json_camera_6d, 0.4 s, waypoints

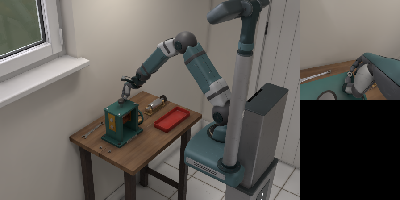R -147 -2 2090, -40 86 30, -17 -39 90, 10, tips 17 29 106, 18 64 107, 7 44 74. Base. Camera 1266, 0 -85 -52
{"arm": {"position": [-0.147, -0.002, 2.090], "rotation": [-0.900, -0.313, -0.303, -0.168, -0.392, 0.904], "gripper": 0.010, "thumb": [0.017, 0.029, 0.106], "index": [0.018, 0.064, 0.107], "middle": [0.007, 0.044, 0.074]}, "base": [0.000, 0.000, 0.000]}

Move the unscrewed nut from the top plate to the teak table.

{"arm": {"position": [-0.147, -0.001, 2.090], "rotation": [-0.901, -0.311, -0.303, -0.169, -0.392, 0.905], "gripper": 0.003, "thumb": [0.017, 0.032, 0.106], "index": [0.018, 0.058, 0.108], "middle": [0.007, 0.044, 0.074]}, "base": [0.000, 0.000, 0.000]}
